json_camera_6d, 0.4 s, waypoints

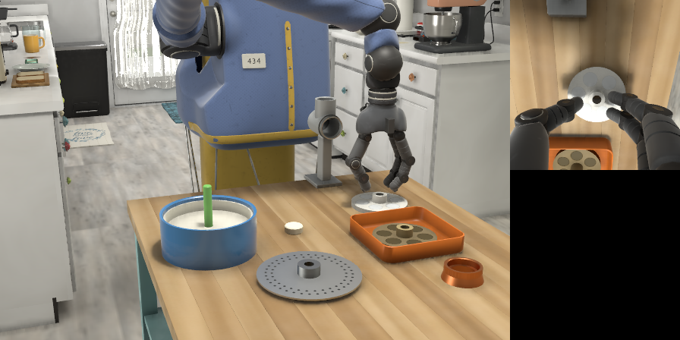R 275 25 1478, 2 95 31, 97 -9 24, 39, tips 0 -31 177, 15 30 178, -15 31 178. Camera 538, -1 -95 -31
{"arm": {"position": [0.275, 0.025, 1.478], "rotation": [-0.256, -0.291, 0.922, 0.966, -0.093, 0.239], "gripper": 0.039, "thumb": [0.000, -0.031, 0.177], "index": [0.015, 0.030, 0.178], "middle": [-0.015, 0.031, 0.178]}}

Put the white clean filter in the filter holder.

{"arm": {"position": [0.275, 0.049, 1.485], "rotation": [-0.257, -0.290, 0.922, 0.966, -0.094, 0.239], "gripper": 0.026, "thumb": [0.000, -0.023, 0.176], "index": [0.015, 0.024, 0.178], "middle": [-0.015, 0.024, 0.178]}}
